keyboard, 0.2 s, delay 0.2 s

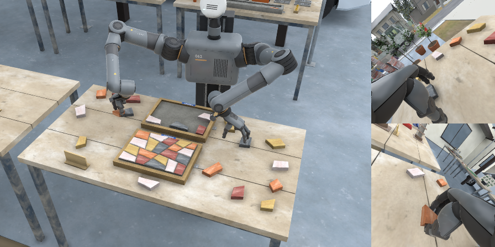R -353 1139 1526, -1 100 -1, -55 1 84, 31, tips 17 21 124, 26 69 125, 6 67 125, -13 42 57. L 236 1147 1317, 1 100 0, -96 1 26, 87, tips 16 5 124, 28 -98 125, 6 -98 125, -13 -40 66. Base. Camera 1190, 0 63 78, 100 0 0

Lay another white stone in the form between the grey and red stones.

R> d44 w5 x15 L> d41 s26 q1 x1
